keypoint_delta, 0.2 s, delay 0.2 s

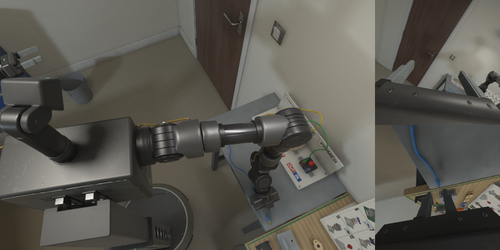R 276 1131 137, 24 79 -56, 92 0 39, 26. L -631 668 677, 81 8 58, 57 -31 -76, 110. Base. Camera 1186, -6 89 46, 100 7 0

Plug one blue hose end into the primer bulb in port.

R508525493499500499499500498 L500500500 B500500500
